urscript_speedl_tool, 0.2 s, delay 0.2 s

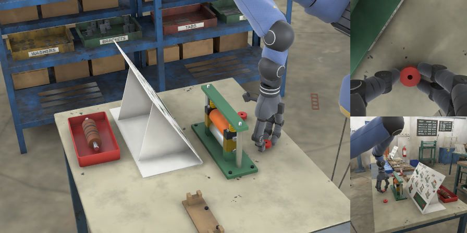R 255 1011 1427, -1 100 0, 59 1 81, 27, tips 0 -25 177, 15 24 179, -15 25 178. Base. Camera 1034, -2 54 84, 100 3 0

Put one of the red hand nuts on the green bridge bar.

speedl(in_tool([0.000, -0.003, -0.032, -0.01, -0.01, -0.04]), a=5)
rq_move(238)
set_thumb([0.000, 0.010, -0.003])
set_index([0.000, -0.008, -0.002])
set_middle([0.000, -0.014, -0.011])
set_base([0.000, 0.000, 0.00])
